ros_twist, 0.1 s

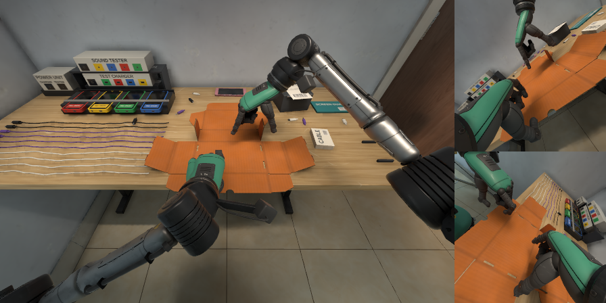R 600 -73 877, -1 -7 -100, 1 100 -7, 71, tips 15 -13 123, 15 104 124, 6 43 74, -10 40 66, -22 39 60. L 458 26 831, 36 -2 -93, -93 5 -36, 30, tips 16 -16 107, 16 -79 108, 6 -43 74, -10 -40 66, -21 -39 60. Base. Head 0 31. Camera 195 0 1196, 71 0 -71, 0 -100 0

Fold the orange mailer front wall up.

right_twist: {linear: {x: -0.007, y: 0.000, z: -0.124}, angular: {x: 0.00, y: 0.00, z: 0.00}}
right_gripper: {position: 0.071}
right_thumb: {thumb_x: 0.000, thumb_y: 0.000, thumb_z: 0.000}
right_index: {index_x: 0.000, index_y: 0.000, index_z: 0.000}
right_middle: {middle_x: 0.000, middle_y: 0.000, middle_z: 0.000}
right_ring: {ring_x: 0.000, ring_y: 0.000, ring_z: 0.000}
right_little: {little_x: 0.000, little_y: 0.000, little_z: 0.000}
left_twist: {linear: {x: 0.000, y: 0.000, z: 0.000}, angular: {x: 0.00, y: 0.00, z: 0.00}}
left_gripper: {position: 0.031}
left_thumb: {thumb_x: 0.000, thumb_y: 0.000, thumb_z: 0.000}
left_index: {index_x: 0.000, index_y: 0.000, index_z: 0.000}
left_middle: {middle_x: 0.000, middle_y: 0.000, middle_z: 0.000}
left_ring: {ring_x: 0.000, ring_y: 0.000, ring_z: 0.000}
left_little: {little_x: 0.000, little_y: 0.000, little_z: 0.000}
cmd_vel: {linear: {x: 0.000, y: 0.000}, angular: {z: 0.00}}
head: {pan: 0.00, tilt: 0.00}
